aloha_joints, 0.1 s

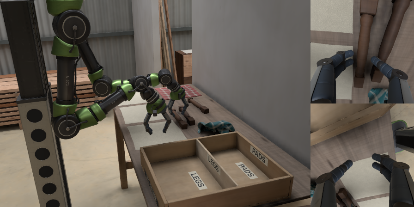R joints -11 -17 132 -17 -78 -156, 397 -192 113, 0 0 -100, -96 26 0, 46, tips 0 -32 146, 12 31 146, -12 31 146. L joints -13 13 89 -9 -63 -166, 603 114 49, 0 1 -100, 100 -1 0, 41, tips 0 29 145, 12 -28 147, -12 -28 147. Torso joints 704. Base. Camera 100 -1339 685, 23 91 -35, 96 -26 -4
[-0.233, 0.225, 1.555, -0.163, -1.098, -2.901, 0.32, 0.000, 0.029, 0.145, 0.012, -0.028, 0.147, -0.012, -0.028, 0.147, -0.192, -0.301, 2.307, -0.295, -1.366, -2.720, 0.36, 0.000, -0.032, 0.146, 0.012, 0.031, 0.146, -0.012, 0.031, 0.146, 0.704, 0.000, 0.000, 0.000]

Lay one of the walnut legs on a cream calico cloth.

[-0.229, 0.222, 1.492, -0.149, -1.029, -2.907, 0.33, 0.000, 0.030, 0.145, 0.012, -0.029, 0.147, -0.012, -0.029, 0.147, -0.192, -0.301, 2.307, -0.295, -1.366, -2.719, 0.36, 0.000, -0.032, 0.145, 0.012, 0.031, 0.146, -0.012, 0.031, 0.146, 0.704, 0.000, 0.000, 0.000]
